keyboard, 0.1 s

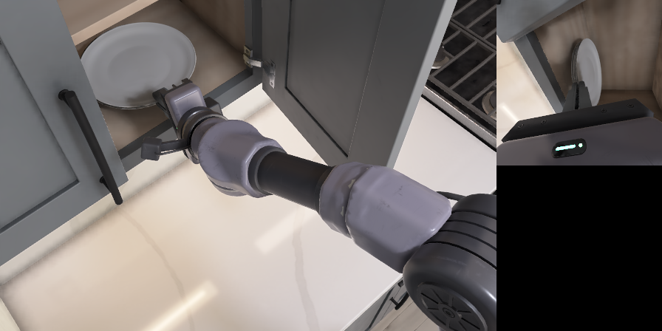R -152 677 567, -47 45 75, -25 -89 38, 3. Camera 1296, -2 84 54, 100 2 0

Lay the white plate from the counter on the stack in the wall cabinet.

> f2 x3
